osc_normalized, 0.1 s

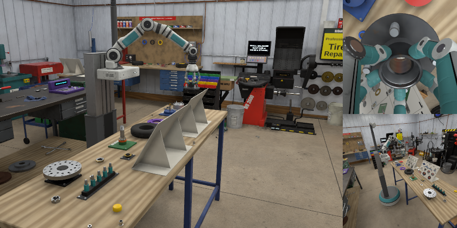R 626 267 290, 0 0 -100, 97 -23 0, 51, tips 0 -31 145, 31 -10 145, 20 28 146, -20 28 145, -31 -10 145. Base. Camera 1405 -1947 670, -38 88 -27, 92 40 1

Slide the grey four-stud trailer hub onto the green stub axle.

[0.003, 0.000, -0.001, 0.000, 0.000, 0.000, 0.54, 0.000, 0.000, 0.000, 0.000, 0.000, 0.000, 0.000, 0.000, 0.000, 0.000, 0.000, 0.000, 0.000, 0.000, 0.000, -0.003, -0.185, -0.001]
